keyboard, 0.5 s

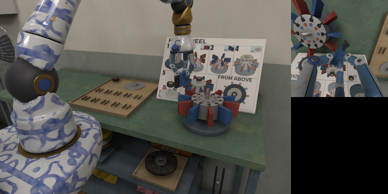R 134 248 717, 5 100 -3, -58 5 82, 6, tips 0 -18 147, 7 4 145, -6 4 145. Base. Camera 411, -2 43 90, 100 5 0

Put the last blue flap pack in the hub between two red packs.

> d65 f2 s7 k3 q41 j1 x6 index 1 0 0 middle -1 0 1
